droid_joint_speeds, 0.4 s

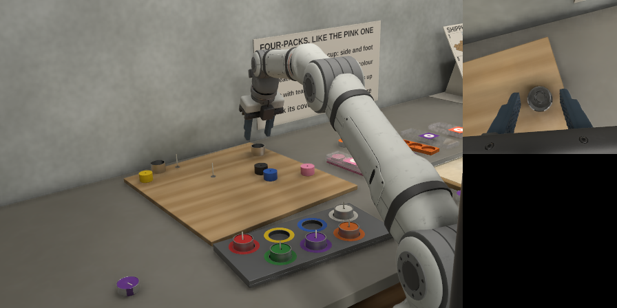R joints 17 58 41 3 59 -8, 841 -224 74, 36 -6 -93, -18 -98 0, 51. Torso joints 351. Base. Camera -315 558 529, 81 -48 -35, -53 -84 -6

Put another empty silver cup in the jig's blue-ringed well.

[0.00, -0.01, 0.04, -0.01, -0.05, 0.00, 0.57, 0.000, 0.000, 0.000, 0.000]
